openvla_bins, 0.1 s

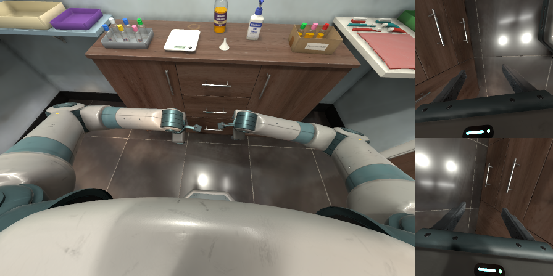R 146 -57 760, 3 1 100, 5 -100 1, 98. L -120 -24 736, 1 14 99, -3 99 -14, 100. Base. Head 4 60. Camera 1208, 0 -50 -87

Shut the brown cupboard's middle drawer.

done
